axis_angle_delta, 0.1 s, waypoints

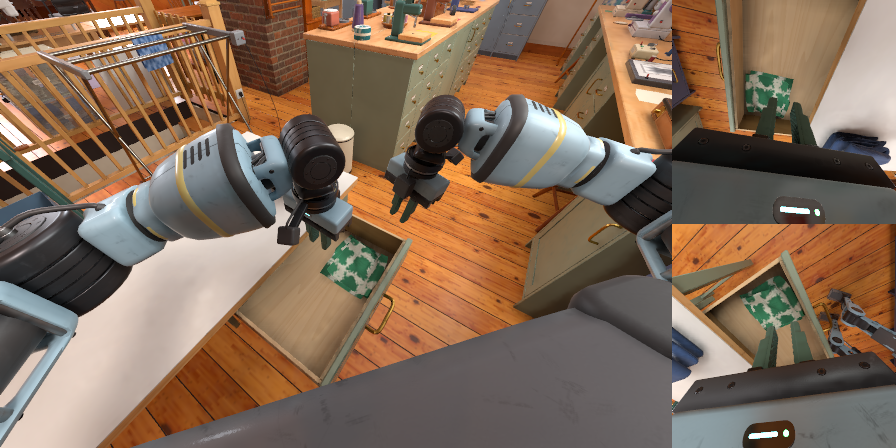R 496 -253 923, 2 10 -99, -91 -41 -6, 20. L 461 -61 937, 8 -2 -100, 78 63 5, 20. Base. Head -15 50. Camera 185 -20 1315, 62 -17 -77, -26 -97 0

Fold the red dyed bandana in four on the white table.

right position: -4.2 -0.2 3.2; rotation: 0.04 -0.20 -0.98 12.8
left position: 0.5 5.5 3.5; rotation: 0.55 -0.11 -0.83 5.4
base: 0.0 0.0 0.0
head: 0.1 -0.3
